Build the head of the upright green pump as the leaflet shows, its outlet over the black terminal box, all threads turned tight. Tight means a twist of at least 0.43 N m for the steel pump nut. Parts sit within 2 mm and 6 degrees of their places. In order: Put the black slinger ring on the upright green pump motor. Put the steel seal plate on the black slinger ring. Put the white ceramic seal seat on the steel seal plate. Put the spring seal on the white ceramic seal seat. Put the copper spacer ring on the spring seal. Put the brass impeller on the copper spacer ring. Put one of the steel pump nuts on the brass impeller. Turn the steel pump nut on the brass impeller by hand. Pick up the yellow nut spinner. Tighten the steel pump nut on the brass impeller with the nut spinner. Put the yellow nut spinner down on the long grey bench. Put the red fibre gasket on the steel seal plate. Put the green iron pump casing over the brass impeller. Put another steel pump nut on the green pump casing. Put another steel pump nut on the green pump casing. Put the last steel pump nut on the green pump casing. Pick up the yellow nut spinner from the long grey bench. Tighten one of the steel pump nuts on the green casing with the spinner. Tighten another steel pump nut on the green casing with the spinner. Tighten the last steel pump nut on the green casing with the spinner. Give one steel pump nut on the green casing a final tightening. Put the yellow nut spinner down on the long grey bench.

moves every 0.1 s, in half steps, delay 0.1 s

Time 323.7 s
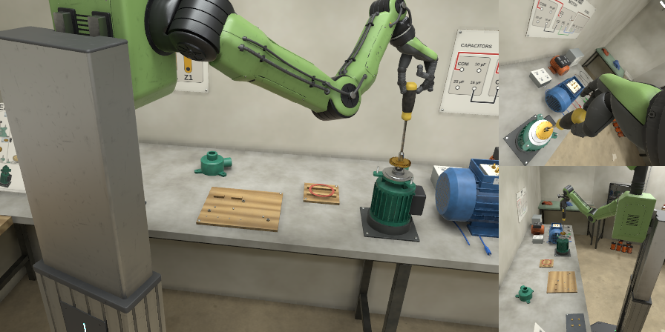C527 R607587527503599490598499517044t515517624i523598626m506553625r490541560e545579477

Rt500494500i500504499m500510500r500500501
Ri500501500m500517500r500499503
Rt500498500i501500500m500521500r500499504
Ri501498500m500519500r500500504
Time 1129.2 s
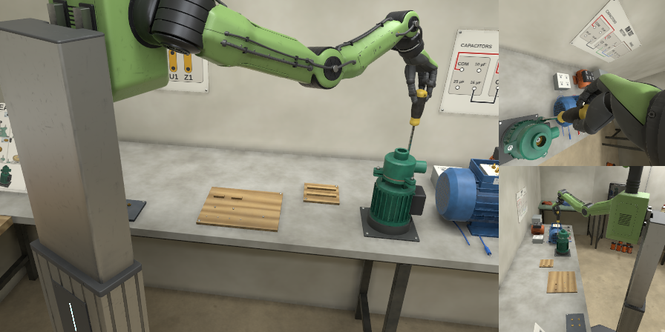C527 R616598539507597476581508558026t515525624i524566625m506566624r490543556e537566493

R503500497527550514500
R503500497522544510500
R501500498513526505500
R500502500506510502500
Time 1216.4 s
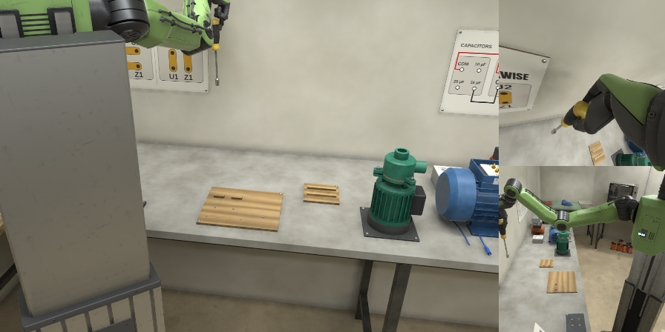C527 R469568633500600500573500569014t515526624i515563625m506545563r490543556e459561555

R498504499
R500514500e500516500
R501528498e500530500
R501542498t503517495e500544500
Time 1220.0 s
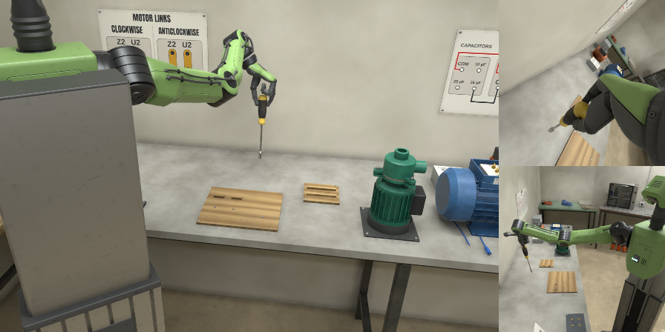C527 R512628609497598481600503498014t515525624i516563625m506545563r490543556e476595546

R530534473496518494500
R514522486499510497500
R502508494
R498498499500500500500
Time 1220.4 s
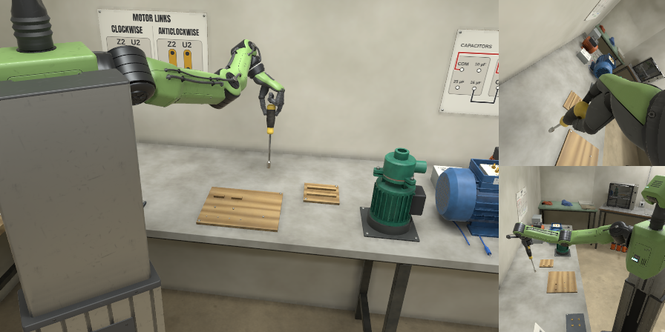C527 R518634604497598480599500486014t515525624i515563625m506545563r490543556e478595545

hold
hold
hold
R499518502500498500500
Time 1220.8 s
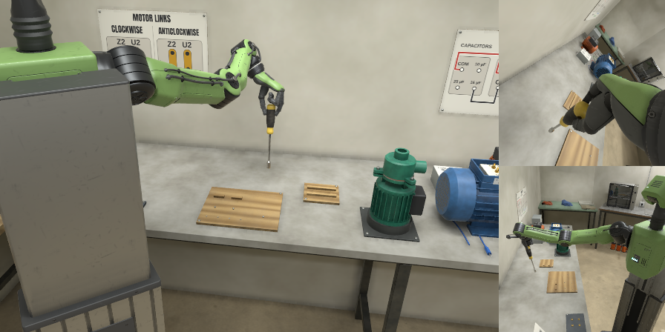C527 R518634604497598479599500487014t515525624i515563625m506545563r490543556e478595545

R498536506500496500500t502516496i503484495
R499546508500494500500
R500542506500492500500
R500534506500494500500
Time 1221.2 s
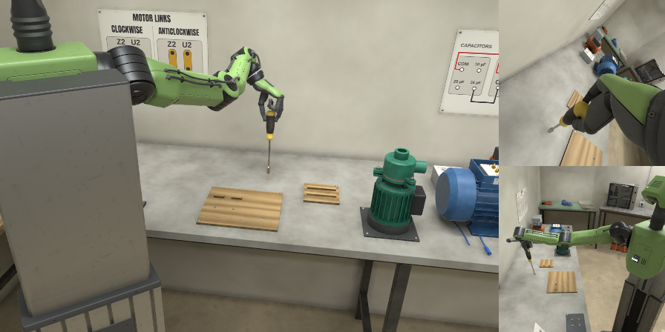C527 R518642606498598479600500491014t515525624i516563625m506545563r490543556e476598545

R500526504500494500500t501515496i501485495
R501514509504498500500
R499508513509500499500
R501506520513502499500
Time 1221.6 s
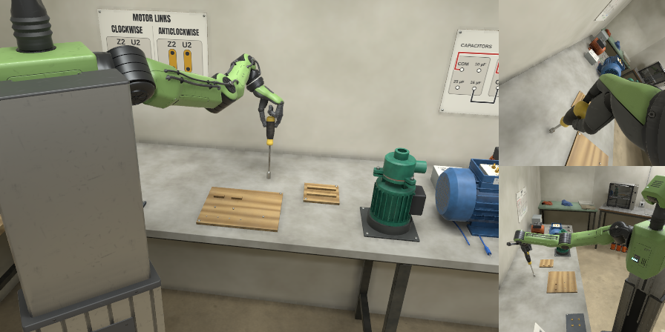C527 R518646607498598481600500493014t515525624i515563625m506545563r490543556e475599545

R503508525516504498500
R504512529520504499500
R504514534522504498500
R505516536525504497500
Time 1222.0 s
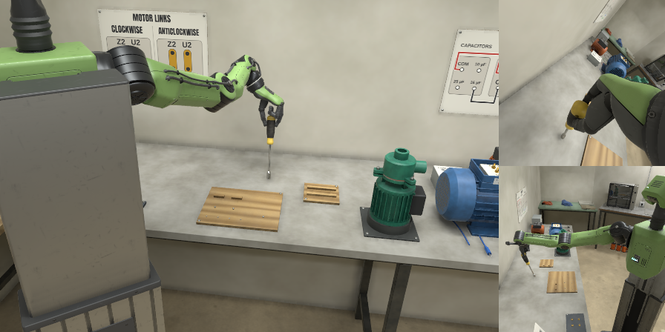C527 R519648614499600495600500490014t515525624i515563625m506545563r490543556e474599546

R505518536525504497500
R506520534525502497500
R506522534525502497500
R505524532525500497500
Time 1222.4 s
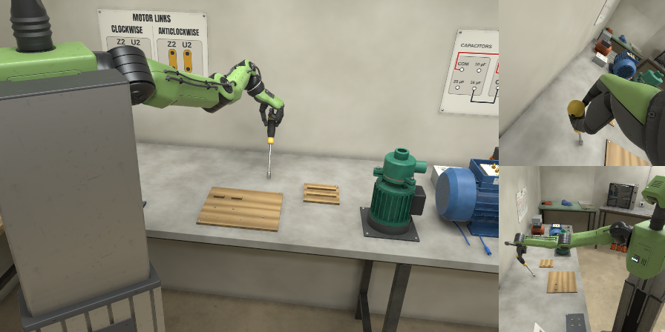C527 R520651621501599511599500488014t515525624i515563625m506545563r490543556e473599546

R503526531525500497500
R501528530525498497500
R499526530525496497500
R500524523520496497500
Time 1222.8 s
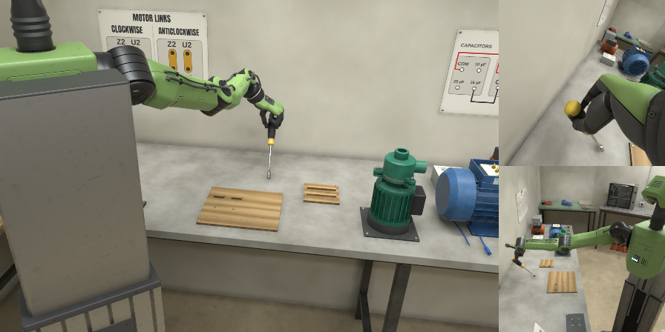C527 R521656628503596528599500489014t515525624i515563625m506545563r490543556e472601546

R497518518515498499500
R498510510509498499500
Rt501512497i502488496
Rt501508499i501492498
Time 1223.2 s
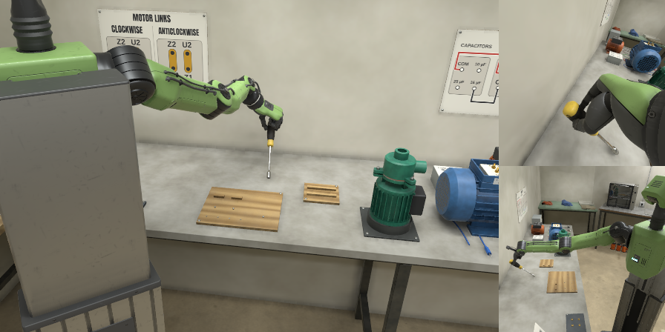C527 R520659631503593537600500491014t515526624i515563625m506545563r490543556e471604545

Rt501506499i501493498m500500501r500500501
hold
Rm500499502
R500502500r500499501
R500514500e500514500
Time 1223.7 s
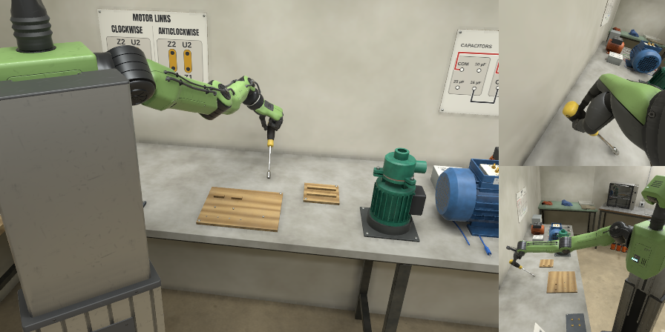C527 R520659631503593537600500491014t515525624i515563625m506545564r490543557e472604545

R500528500e500530500
R499542502e500542500
R499550502e498546499
R499558502e497550501
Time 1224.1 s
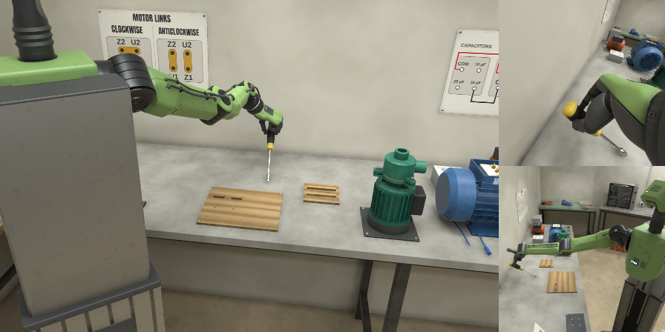C527 R520666631503593537600500491014t515525624i515563625m506544565r490542557e471612545

R500554500e498548499
R500548500e500546500
R500546500e500546500
R499546502e500546500
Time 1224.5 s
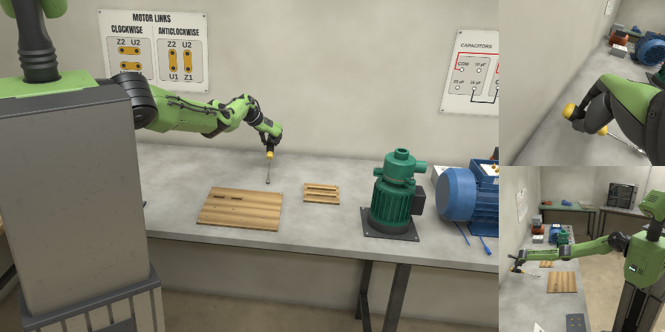C527 R520678631503593537600500491014t515525624i515563625m506544565r490542557e471622545

R499546502e500546500
R499546502e500546500
R499542502e500546500
R500532500e502542501
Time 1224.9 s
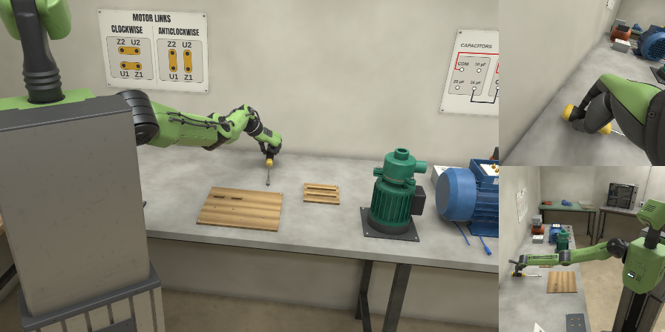C527 R520686631503593537600500491014t515525624i515563625m506544565r490542557e471630545

R500516500e502526501
Rt500509498
Rt499510498i501492498
Rt499511498i501490498m500501499r500501499
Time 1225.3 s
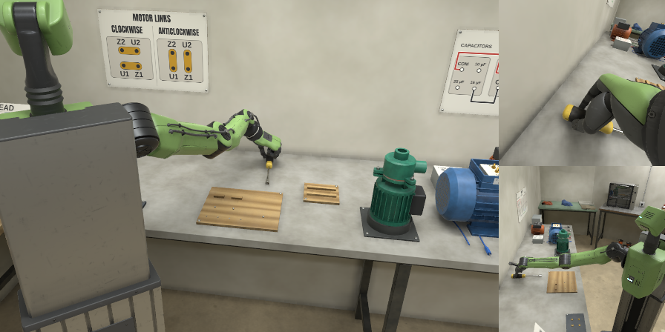C527 R520689631503593537600500491014t516525624i515563625m506544565r490542557e472635545

R501510498500500500500t500513497i502489497
R500502500t500514497i502487496m500501499
Rm500500499r500500499
hold
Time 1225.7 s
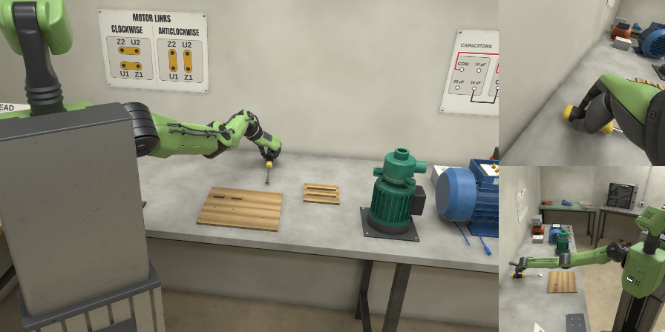C527 R520689632504593538600500491014t515525624i515563625m506545563r490543557e472635545

R500504500
hold
R500500500
hold
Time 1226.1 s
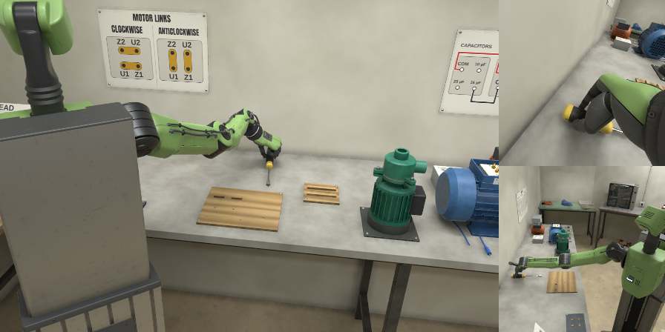C527 R520689632503593537600500491014t515525624i515562625m507545563r490543556e472635545

hold
R500502500
hold
Rt501510498i502491498
Rt500504499i500497499
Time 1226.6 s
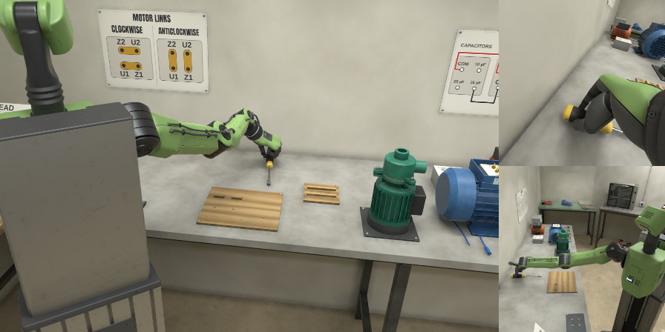C527 R520689632503593537600500491014t515525624i516563625m507545563r490543556e472635545

Rt500499500i500501500
Rt500498500i500502500
Rt500497500i500503500
Rt500496500i500504500
Rt500489500i500513500m500499505r500498504
Rt500491500i500513500m500498507r500497506
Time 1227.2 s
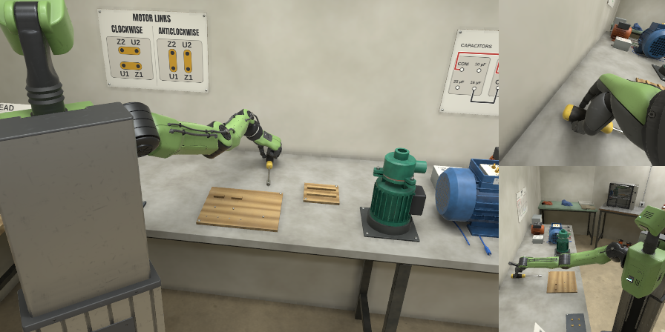C527 R520689632503593537600500491020t515521624i515568625m507545563r490543556e472635545

Ri500510500m500499509r500498507
Rr500500506
Rm500501504
hold
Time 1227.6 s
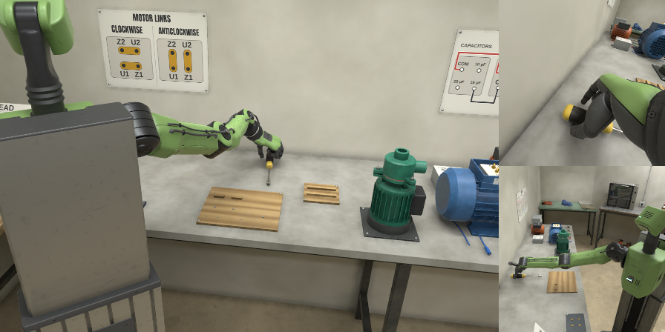C527 R520689632503593537600500491034t515513624i515580625m507543572r490540564e472635545

Rr500500501
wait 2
R499484497500504500500t500501500
R497466497500510500500m500500501
R495442492500516500500
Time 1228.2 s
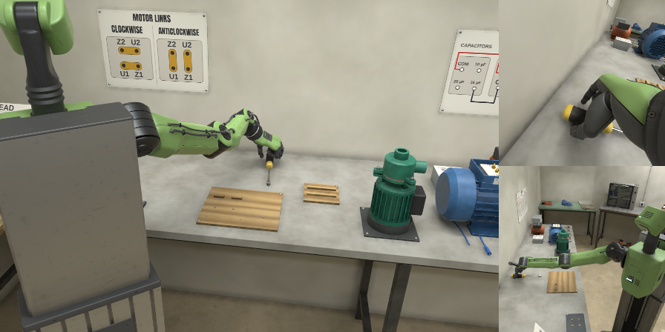C527 R520688632504593537600500490034t515513624i515580625m507544574r490540566e472635545

R492424488500520500500
R487414482500522500500
R485414477500522500500
R485420473500520500500
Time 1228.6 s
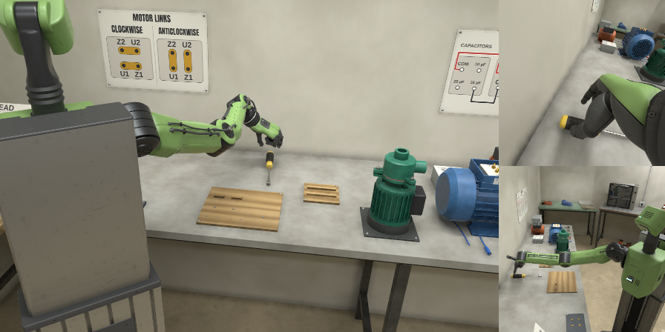C527 R519674630509593537597500477034t515513624i515580625m507544575r490540566e475633544

R482428474499518502500
R485440477499514502500
R490456481500510500500
R494476489
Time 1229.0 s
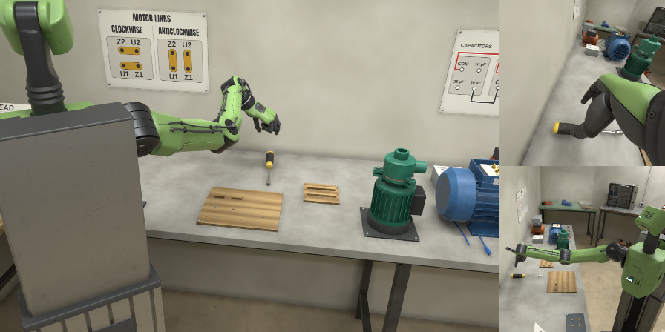C527 R516659624513593535593500464034t515513624i515580625m507544575r490540566e477630544

hold
hold
hold
hold
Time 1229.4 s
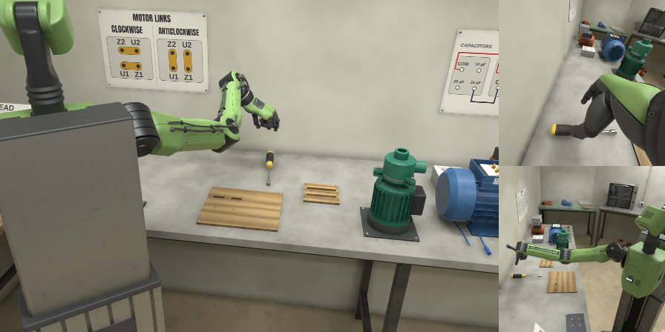C527 R515656623514593535593500462034t515513624i515580625m507544575r490540566e478629544

hold
hold
hold
hold
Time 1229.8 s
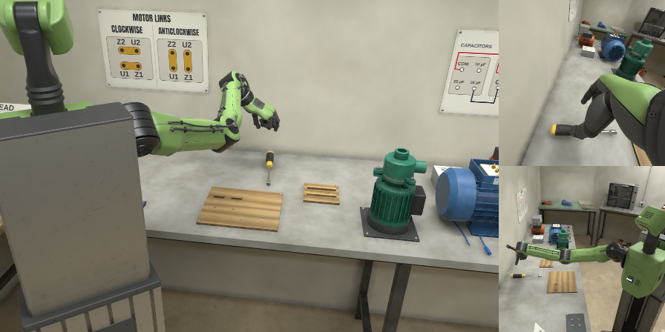C527 R515656623514593535593500462034t515513624i515580625m507544575r490540566e478629544

hold
hold
hold
hold
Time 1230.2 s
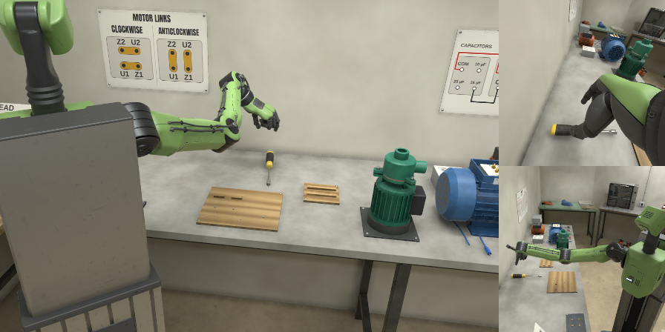C527 R515656623514593535593500462034t515513624i515580625m507544575r490540566e478629544

done
